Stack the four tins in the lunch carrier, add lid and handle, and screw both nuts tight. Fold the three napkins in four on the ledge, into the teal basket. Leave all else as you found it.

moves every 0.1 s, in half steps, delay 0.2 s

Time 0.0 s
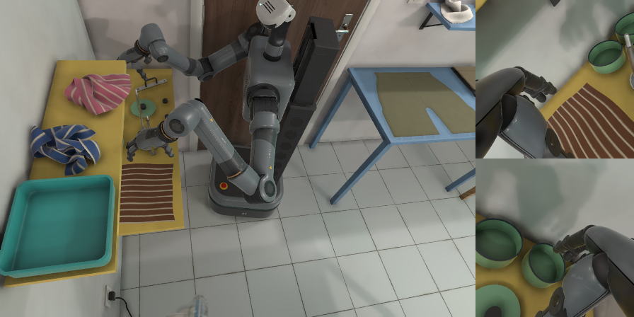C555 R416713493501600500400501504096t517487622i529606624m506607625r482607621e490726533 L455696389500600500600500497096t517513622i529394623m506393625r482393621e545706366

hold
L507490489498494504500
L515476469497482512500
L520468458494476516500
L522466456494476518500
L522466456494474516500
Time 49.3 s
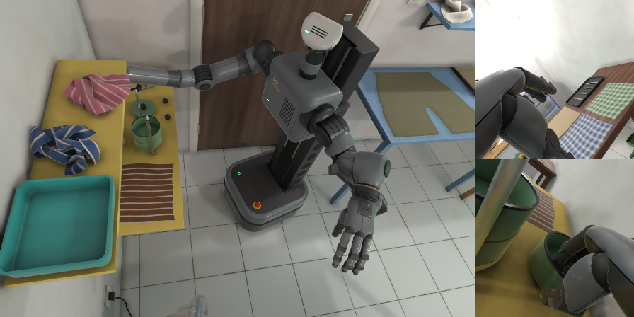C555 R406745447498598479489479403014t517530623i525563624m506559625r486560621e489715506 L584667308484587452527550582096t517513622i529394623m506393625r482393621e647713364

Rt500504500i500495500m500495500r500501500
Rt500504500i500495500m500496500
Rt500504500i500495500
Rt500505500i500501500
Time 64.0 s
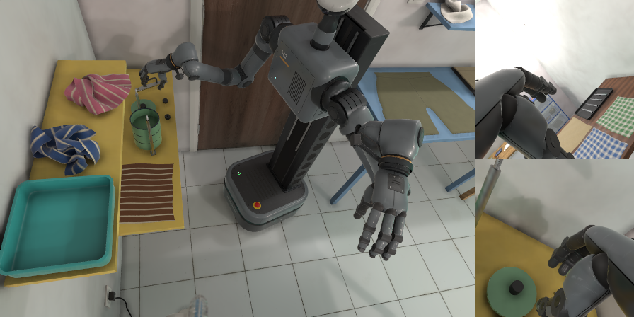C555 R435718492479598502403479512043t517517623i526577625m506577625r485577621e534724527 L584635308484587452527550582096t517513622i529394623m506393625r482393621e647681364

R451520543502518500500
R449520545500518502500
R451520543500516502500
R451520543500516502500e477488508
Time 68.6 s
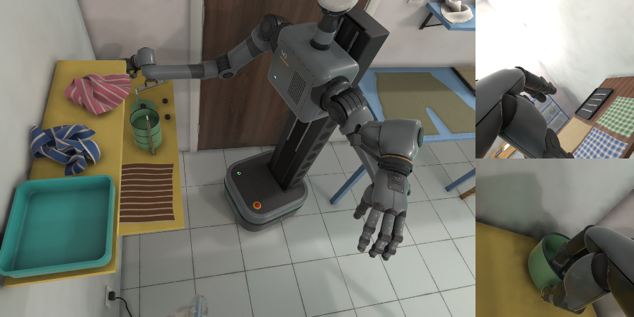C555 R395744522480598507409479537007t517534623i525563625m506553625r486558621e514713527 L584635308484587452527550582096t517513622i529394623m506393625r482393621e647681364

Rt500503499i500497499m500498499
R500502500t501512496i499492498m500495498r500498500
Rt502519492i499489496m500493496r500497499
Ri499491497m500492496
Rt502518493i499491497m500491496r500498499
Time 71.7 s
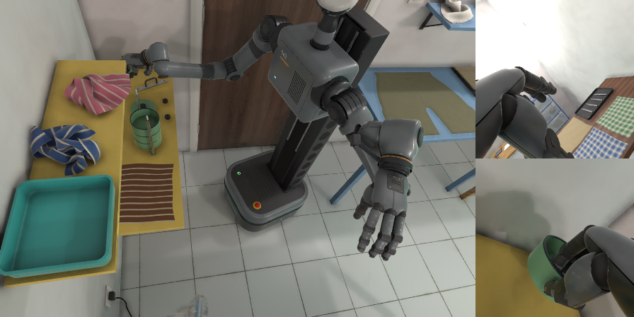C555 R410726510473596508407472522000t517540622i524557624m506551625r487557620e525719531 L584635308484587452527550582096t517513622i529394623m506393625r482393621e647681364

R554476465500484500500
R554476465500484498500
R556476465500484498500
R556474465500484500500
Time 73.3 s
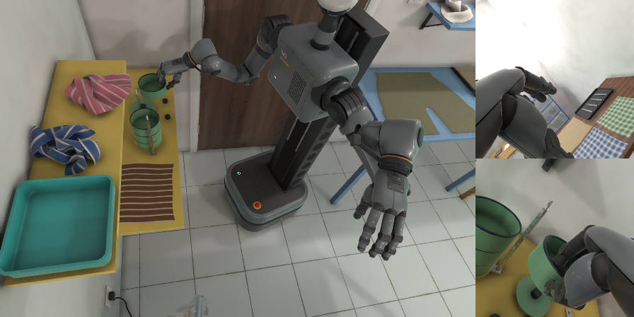C555 R457708477472596495407472476000t517540622i524557624m506551625r487557620e542725533 L584635308484587452527550582096t517513622i529394623m506393625r482393621e647681364

R525492452500490500500
R510494457500490500500
R502498458500490500500e479496488
R502498460500490500500
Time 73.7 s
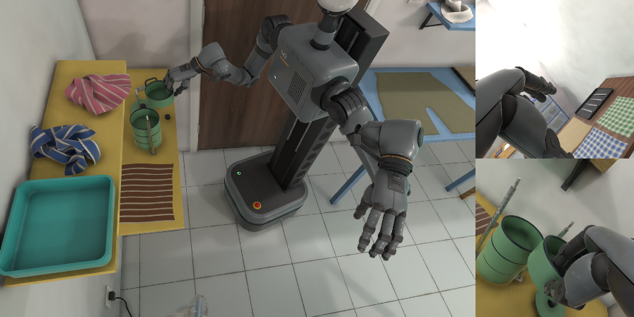C555 R463706467473596493409472469000t517540623i524557624m506551625r487557620e541725529 L584635308484587452527550582096t517513622i529394623m506393625r482393621e647681364

R502498476
hold
hold
hold
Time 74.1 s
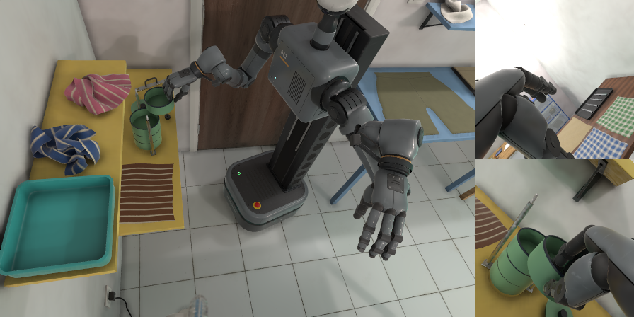C555 R464706460473596492411472464000t517540623i524557624m506551625r487557620e538725528 L584635308484587452527550582096t517513622i529394623m506393625r482393621e647681364

R497498488498498502500
R494498475499496506500
R495498469499496506500
R495500469499496506500
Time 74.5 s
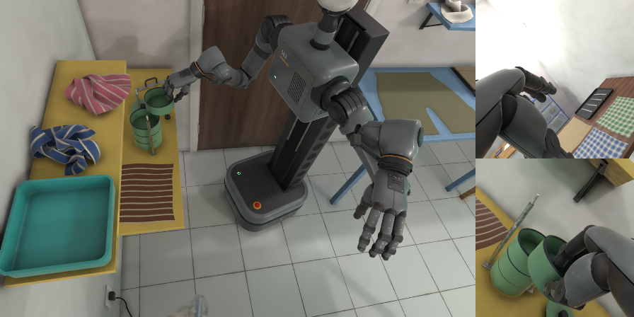C555 R464706458473596490412471463000t517540623i524557624m506551625r487557620e537724527 L584635308484587452527550582096t517513622i529394623m506393625r482393621e647681364

R491500473500494504500
R484500478500494502500
R482500480500494500500
R482500480500494500500
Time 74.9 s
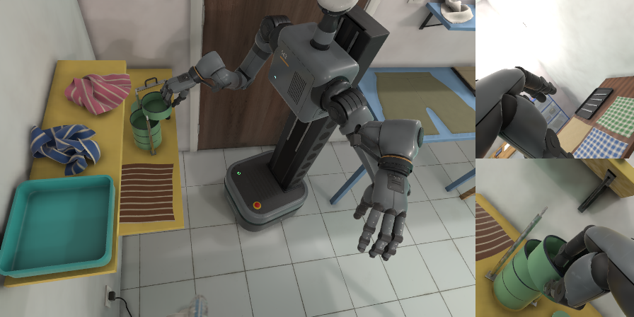C555 R462706452470595490414468460000t517540623i524557624m506551625r487557620e535724525 L584635308484587452527550582096t517513622i529394623m506393625r482393621e647681364

R481500484
R479502488498498502500
R479502488
R477502490
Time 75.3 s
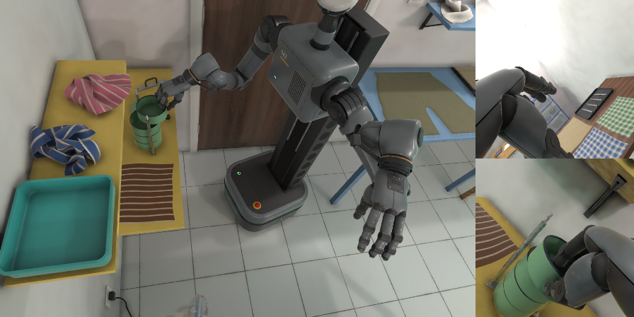C555 R458706448471595489415469457000t517540623i524557624m506551625r487557620e531723522 L584635308484587452527550582096t517513622i529394623m506393625r482393621e647681364

R477500490
R479502490t502522490i499488495r500496498
R489500493
R496498498
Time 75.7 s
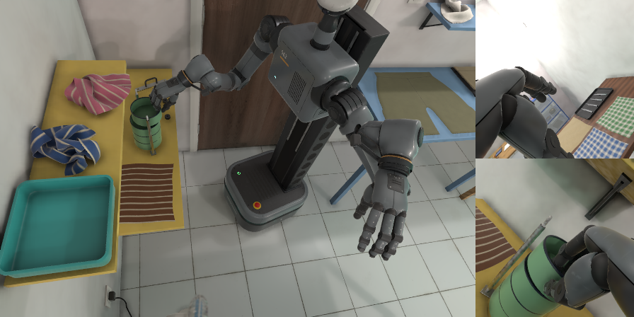C555 R453707446470595488416468457000t517540623i524557624m506551625r487557620e529722520 L584635308484587452527550582096t517513622i529394623m506393625r482393621e647681364

hold
hold
R500502502
R500506500
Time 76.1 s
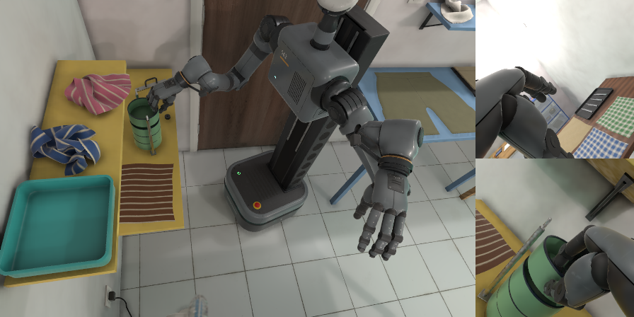C555 R452707445470595488416468457000t517540623i524557624m506551625r487556620e528722520 L584635308484587452527550582096t517513622i529394623m506393625r482393621e647681364

R500508500
R502506498
R500504500
R500506500
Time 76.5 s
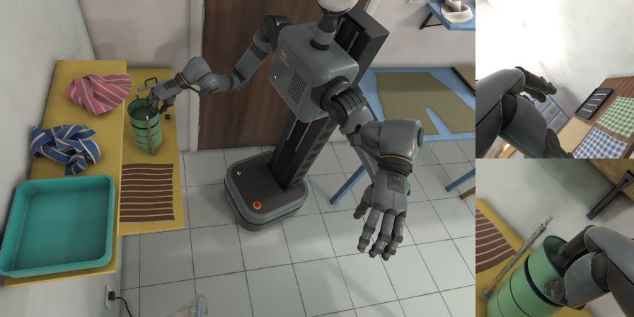C555 R452708445470595488416468457000t517540623i524557624m506551625r487556620e529722520 L584635308484587452527550582096t517513622i529394623m506393625r482393621e647681364

R500506500
R500506500
R500506500
R502506500
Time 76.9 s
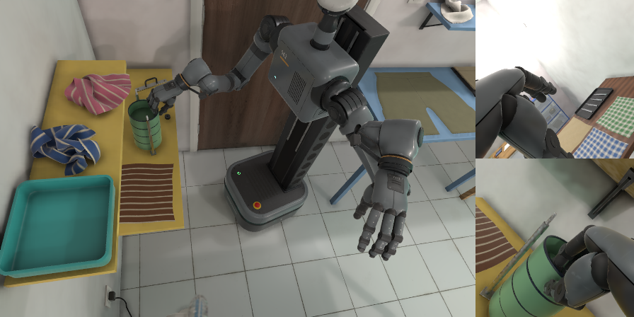C555 R452710445470595488416468457000t517540623i524557624m506551625r487556620e530722521 L584635308484587452527550582096t517513622i529394623m506393625r482393621e647681364

hold
Rm500487492r500498499
hold
hold
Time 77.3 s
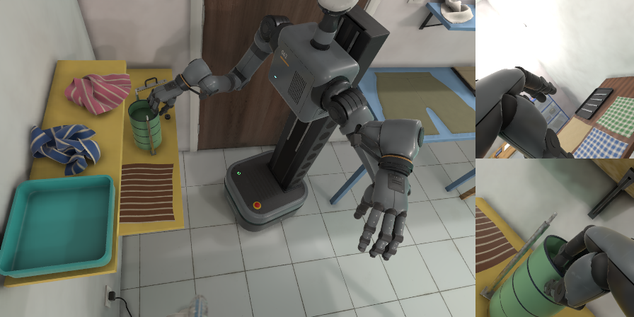C555 R452710445470595488416467457000t517540622i524558624m506551625r487556620e530722521 L584635308484587452527550582096t517513622i529394623m506393625r482393621e647681364

R498504502t501511496i500494498m500493497r500499500
R498500502t500501500i500499500m500500501r500499500
Rt500499500i500501500m500501500r500501500
Rt500499500i500501500m500501500r500502500
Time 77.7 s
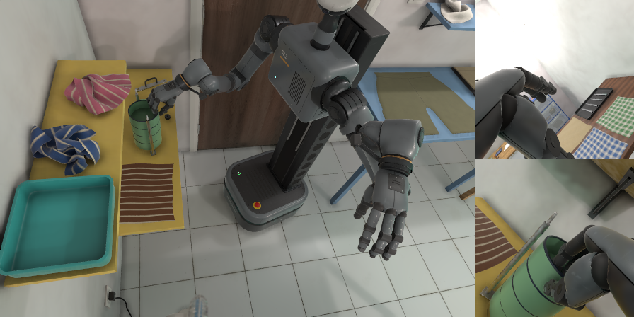C555 R452710445470595488416468457000t518539623i525558624m506552626r487557620e530722521 L584635308484587452527550582096t517513622i529394623m506393625r482393621e647681364

Rt500498500i500502500m500502499r500503500
R500500500t500498499i500503499m500503499r500503500
Rt499491500i501510500m500511499r499508500
Rt499484500i501515500m500516500r499513501
Rt499485501i501514501m500512500r499510501
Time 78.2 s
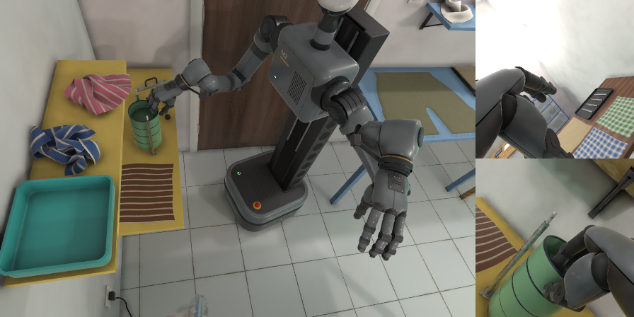C555 R452710445470595488416468457005t518536623i525561624m506555625r486560620e530722521 L584635308484587452527550582096t517513622i529394623m506393625r482393621e647681364

Ri501507501m500511500r499508500
Ri500501501
Ri500498500r500502500
R500496500
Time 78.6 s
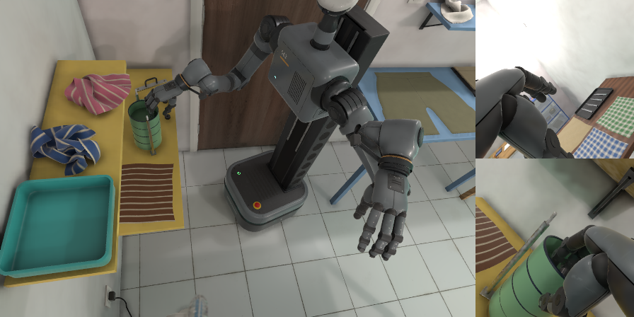C555 R452710445470595488416468457036t516521623i526576625m506571625r485573621e530722521 L584635308484587452527550582096t517513622i529394623m506393625r482393621e647681364

R500480500
R500462500i500499500
R502452500
R504454504502500498500
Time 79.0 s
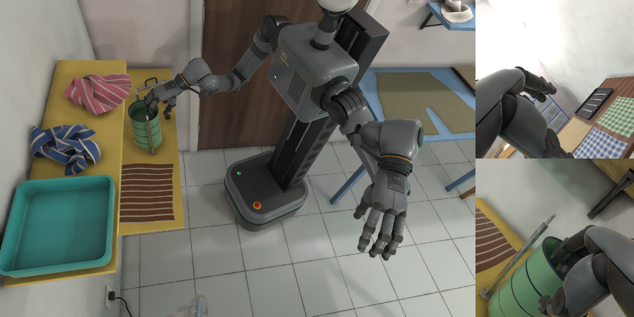C555 R451707445470595488416468457038t516520624i526574625m506574625r485574621e528722519 L584635308484587452527550582096t517513622i529394623m506393625r482393621e647681364

R508464519500502496500
R515476534499504492500
R520484542499506492500
R520488544501506492500
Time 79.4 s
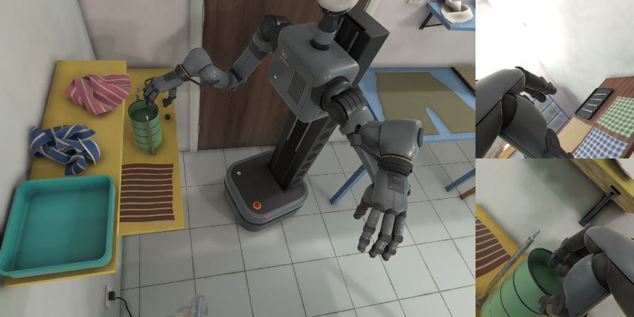C555 R453699447472595488415470458037t516520624i526574625m506574625r485574621e525720517 L584635308484587452527550582096t517513622i529394623m506393625r482393621e647681364

R513498548503506492500
R505510551503506492500
R501518552503504492500
R501518548503504494500e513504529
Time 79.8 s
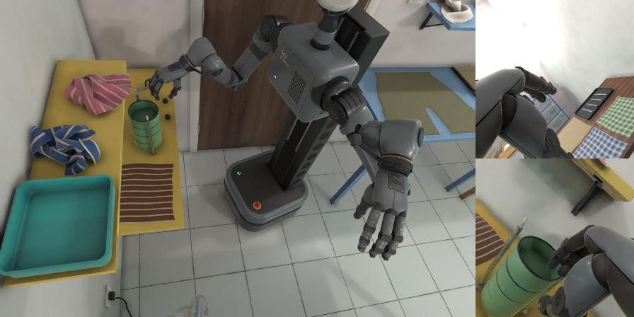C555 R456697457477597490411475462037t516520624i526573625m506574625r485574621e528721520 L584635308484587452527550582096t517513622i529394623m506393625r482393621e647681364

R501510530
hold
hold
hold
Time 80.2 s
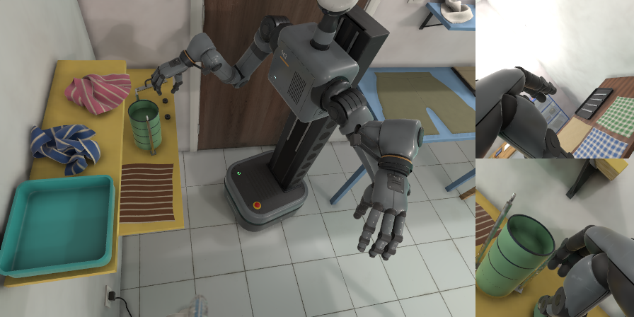C555 R456700466480598491410478463037t516520624i526573625m506574625r485574621e530722524 L584635308484587452527550582096t517513622i529394623m506393625r482393621e647681364

R485516525503500494500t500497500i500503500m500503500r500503500
R473530550503500490500t500495500i501505500m500505500r500505500
R466536559503500490500
R464536555505502490500
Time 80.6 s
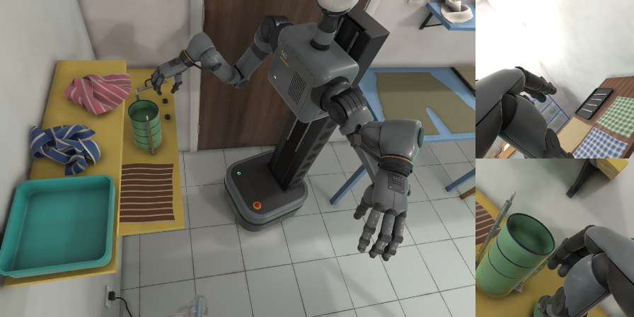C555 R455702469483598493409481463040t516519624i526575625m506575625r485575621e530722526 L584636308484587453527550582096t517513622i529394623m506393625r482393621e647681364

R462538542505502492500
R461542528503502494500
R462544520503502494500
R460544520503502494500
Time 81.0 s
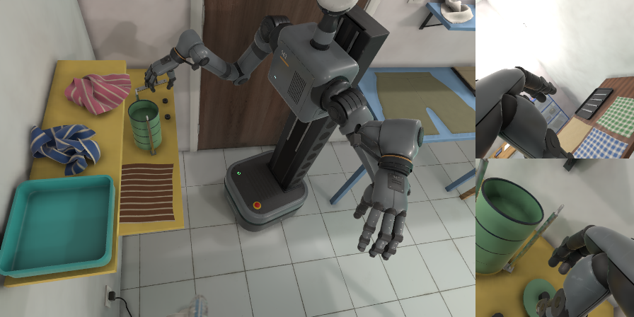C555 R447710479489599496408488463047t516515624i526578625m506579625r485579621e530722530 L584635308484587452527550582096t517513622i529394623m506393625r482393621e647681364

R460542520502504496500
R460542522502504496500
R460542520502502496500
R462542518500502496500
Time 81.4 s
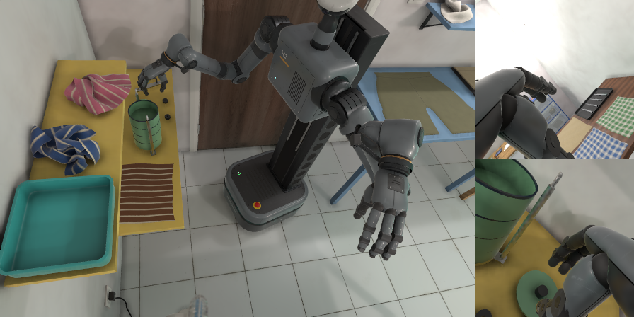C555 R438720483493600498407493465047t516515624i526578625m506579625r485579621e529721531 L584635308484587452527550582096t517513622i529394623m506393625r482393621e647681364

R469538511500502496500
R476536504502500496500
R478534498502500496500
R478534498500500496500
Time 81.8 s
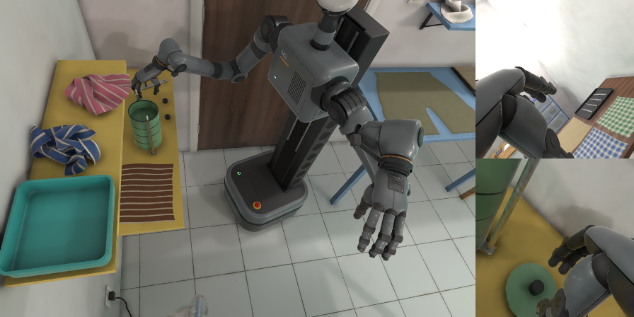C555 R431729486497600499406497466047t516515624i526578625m506579625r485579621e526720531 L584635308484587452527550582096t517513622i529394623m506393625r482393621e647681364

R478534498500500496500
R482532500
R488520501
R496506500502500500500
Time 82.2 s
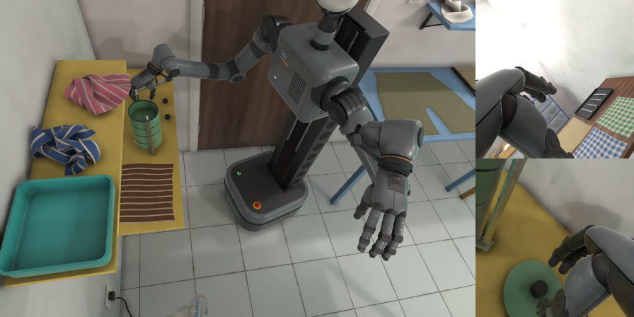C555 R427736486500600500406500466047t516515624i526578625m506579625r485579621e524719529 L584635308484587452527550582096t517513622i529394623m506393625r482393621e647681364

hold
hold
R500510502t501503500i500497500m500497500r500497500
R500520502498500500500t501506500i500498500m500499500
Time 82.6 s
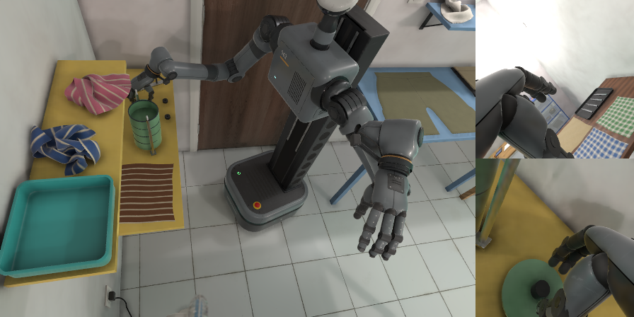C555 R426738486501600501406501466047t516515624i526578625m506579625r485579621e524719529 L584635308484587452527550582096t517513622i529394623m506393625r482393621e647681364

R502526500t500502500i500498500m500498500r500498500
R502526500m500499500
R502526500
R502524500500502502500t500499500
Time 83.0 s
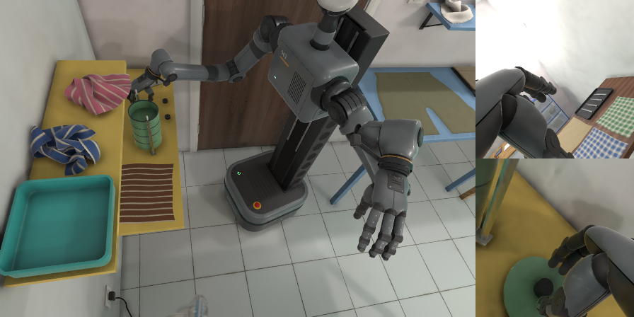C555 R426742486501600500406501466041t517519624i526576625m506577625r485576621e525720529 L584635308484587452527550582096t517513622i529394623m506393625r482393621e647681364

R500514500
R500506500500500500500
R500500500
hold
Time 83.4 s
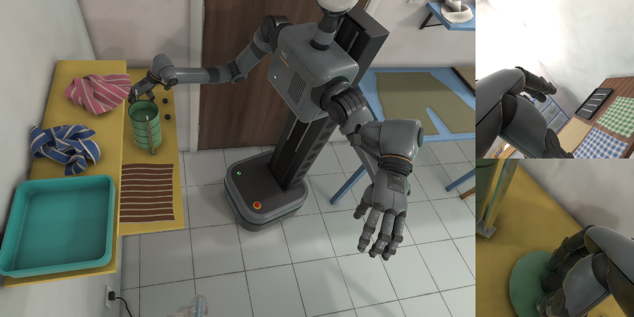C555 R426746486500600500406500466042t517518624i526576625m506576625r485576621e527720529 L584635308484587452527550582096t517513622i529394623m506393625r482393621e647681364

Rt500503500i500497500m500497500r500497500
Rt500508500i499492500m500492500r501492500
Rt500512500i499488500m500488500r501488500
Rt500511500i499488500m500488500r501488500
Rt500501500i500498500m500499500r501494500
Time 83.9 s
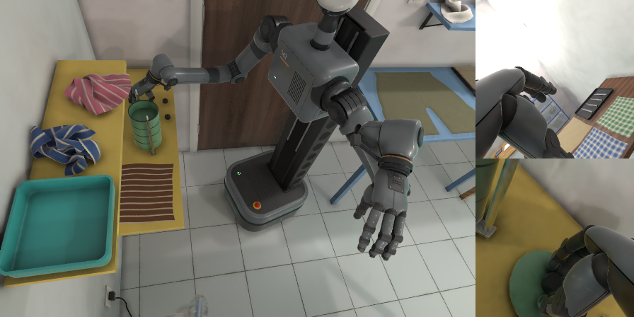C555 R426746486500600500406500466028t517524624i526569625m506569625r485569621e527720529 L584635308484587452527550582096t517513622i529394623m506393625r482393621e647681364

Rt501510497i500495498m500498498r500496500
Rt502521493i499489496m500495497
Rt503523492i499487496m500493498
Rt502516495i499490497m500494498
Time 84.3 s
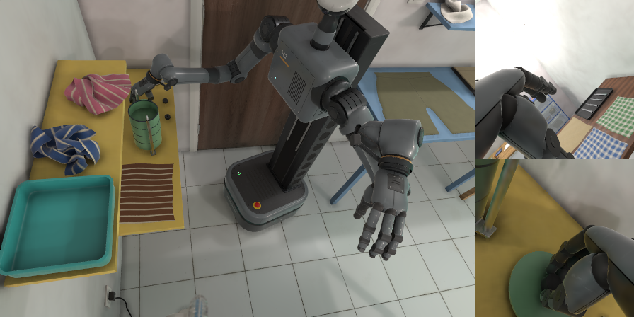C555 R426746486500600500406500466018t517530623i525564624m506565624r486561621e527720529 L584635308484587452527550582096t517513622i529394623m506393625r482393621e647681364

Rt503517495i499489497m500493498r500498500
hold
hold
hold
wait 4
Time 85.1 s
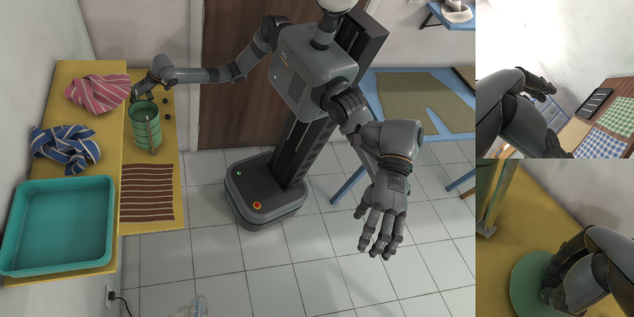C555 R426746486500600500406500466017t517531623i525564624m506565624r486559621e527720529 L584635308484587452527550582096t517513622i529394623m506393625r482393621e647681364

hold
R500496500 L500496500
R500486500e500486500 L500486500e500486500
R500470500e500468500 L500470500e502470502
R500456500e500458500 L502456502e500458500
R502446500t502518494i499488496m500492497e498456500 L502448502e496452496
R500446500t503521492i499486495e498456500 L500450500e498452496
